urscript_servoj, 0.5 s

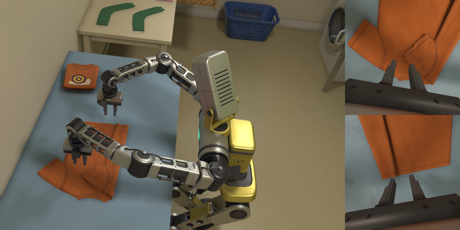R joints 110 28 -102 74 -72 92 -47, 527 -161 111, 0 1 -100, 100 1 0, 32. L joints 106 11 -106 41 110 -93 -61, 600 139 102, 1 0 -100, -100 -1 -1, 30. Torso joints 240. Base. Camera 272 1096 1368, -2 -72 -70, -99 -6 10
servoj([1.9190, 0.4962, -1.7878, 1.2868, -1.2607, 1.6102, -0.8158]) # right
rq_move(180) # right
servoj([1.8441, 0.1862, -1.8578, 0.7080, 1.9195, -1.6171, -1.0694]) # left
rq_move(186) # left
set_torso([0.240])
set_base([0.000, 0.000, 0.0000])

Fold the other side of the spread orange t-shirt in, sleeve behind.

servoj([1.9181, 0.4953, -1.7880, 1.2846, -1.2607, 1.6102, -0.8171]) # right
servoj([1.8427, 0.1844, -1.8581, 0.7040, 1.9195, -1.6174, -1.0715]) # left
set_base([0.009, 0.000, 0.0000])
